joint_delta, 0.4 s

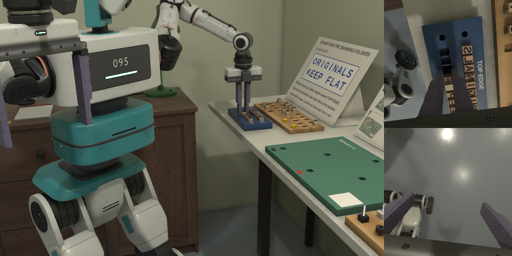R joints 152 52 -131 91 -55 102 -150, 417 -344 287, 0 0 -100, 0 -100 0, 128. L joints 56 141 -84 122 105 -64 -56, 108 569 39, 0 0 -100, 57 82 0, 16. Torso joints 304. Base. Camera 1031 -629 500, -67 67 -33, 71 70 -3

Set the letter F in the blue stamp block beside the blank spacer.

L500500498501498502501514 B500500500
